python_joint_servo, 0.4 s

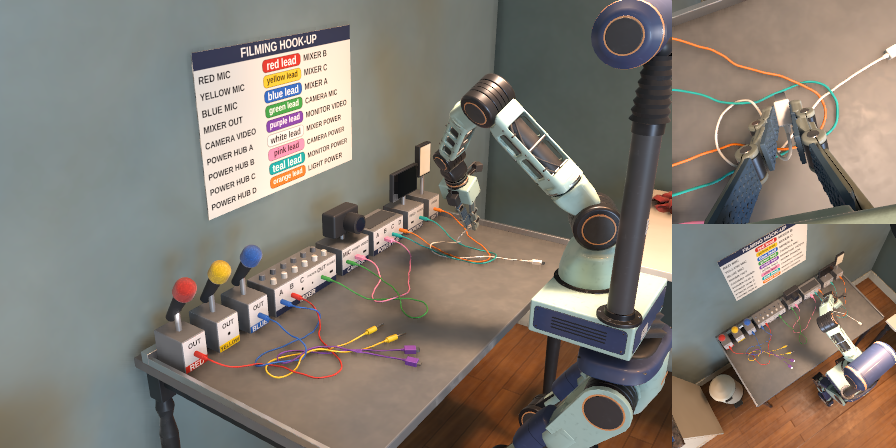R joints -27 40 -53 113 4 31 72, 458 -257 117, -1 -51 -86, -100 3 0, 16. Torso joints 333. Base. Camera -370 1453 899, 57 -73 -39, -79 -61 -3
arm.servo_j([-0.464, 0.707, -0.929, 1.970, 0.070, 0.547, 1.256])
arm.gripper.move(0.016)
torso.move(0.333)
base.move(0.000, 0.000, 0.000)

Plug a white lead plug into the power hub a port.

arm.servo_j([-0.419, 0.588, -0.762, 2.039, -0.050, 0.309, 0.954])
arm.gripper.move(0.000)
